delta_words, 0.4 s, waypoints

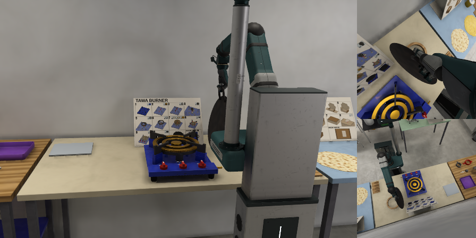R 209 303 1719, -59 80 -14, 78 60 18, 0, tips 65 96 79, 23 50 62, 5 48 59. Base. Camera 1464, 1 26 97, 100 -3 0

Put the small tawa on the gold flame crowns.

R right 3 up 28 near 1 tipaway 0t500500501i500501496m500502495 B500500500
